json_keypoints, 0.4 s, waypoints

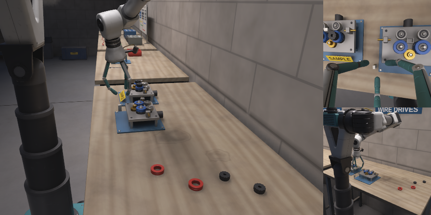R 306 181 926, 14 18 -97, -41 -89 -22, 48, tips 0 -30 199, 26 15 200, -26 16 199. Base. Camera 308 -872 1281, 15 91 -38, 99 -15 2
{"arm": {"points": [289.1, 159.0, 1042.5, 320.1, 210.5, 933.3, 292.5, 150.5, 918.1], "thumb": [0.0, -30.4, 199.0], "index": [25.8, 15.4, 199.5], "middle": [-26.2, 15.6, 199.5]}, "base": [0.0, 0.0, 0.000]}

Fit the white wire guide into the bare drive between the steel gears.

{"arm": {"points": [290.4, 203.9, 1009.7, 302.2, 235.6, 889.7, 277.7, 172.5, 889.7], "thumb": [0.0, -30.5, 198.9], "index": [25.4, 15.5, 199.5], "middle": [-26.3, 15.6, 199.4]}, "base": [-0.1, -0.1, 0.000]}
